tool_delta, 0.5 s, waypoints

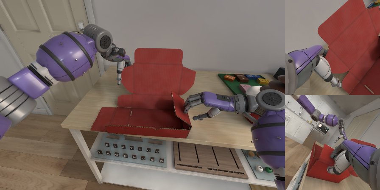R 189 345 342, -54 82 20, -77 -57 29, 32, tips 15 23 125, 21 72 125, 4 70 125, -12 70 122. L -83 280 525, 2 100 5, -38 5 -92, 89, tips 15 5 124, 21 -99 125, 4 -99 125, -13 -99 121. Base. Camera 1197, 0 60 80, 100 0 0

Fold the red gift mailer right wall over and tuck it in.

R500500501500500499499t500500499i500497500m500500500r500500500 L527560477500500500501t500499500i500500500m501499500r500500500 B500500500
